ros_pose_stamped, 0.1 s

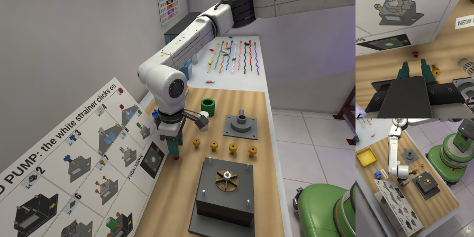R 817 86 72, 0 0 -100, -7 -100 0, 34. Base. Camera 691 446 494, 23 -74 -63, -97 -21 -10
pose: {position: {x: 0.8166, y: 0.0862, z: 0.0718}, orientation: {x: -0.999, y: 0.035, z: -0.002, w: 0.000}}
gripper: {position: 0.0338}
base: {forward: 0.0000, left: 0.0000, turn_left: 0.000}

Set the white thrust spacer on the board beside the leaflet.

pose: {position: {x: 0.7907, y: 0.1051, z: 0.1164}, orientation: {x: -0.999, y: 0.035, z: 0.000, w: -0.001}}
gripper: {position: 0.0308}
